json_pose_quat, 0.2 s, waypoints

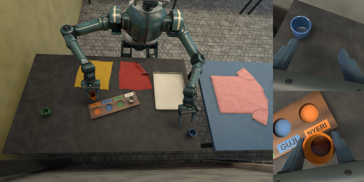R 546 -361 897, 50 1 -87, 4 -100 1, 46. L 725 260 896, 72 7 -69, 10 -99 1, 75. Base. Camera 908 -151 1796, -41 9 -91, 3 100 8
{"right": {"position": [0.546, -0.361, 0.897], "rotation": [0.001, -0.966, -0.021, -0.257], "gripper": 0.046}, "left": {"position": [0.725, 0.260, 0.896], "rotation": [0.017, -0.918, -0.047, -0.392], "gripper": 0.075}, "base": [0.000, 0.000, 0.000]}

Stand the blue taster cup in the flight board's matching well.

{"right": {"position": [0.547, -0.361, 0.898], "gripper": 0.044}, "left": {"position": [0.740, 0.294, 0.882], "rotation": [0.018, -0.913, -0.051, -0.404]}}
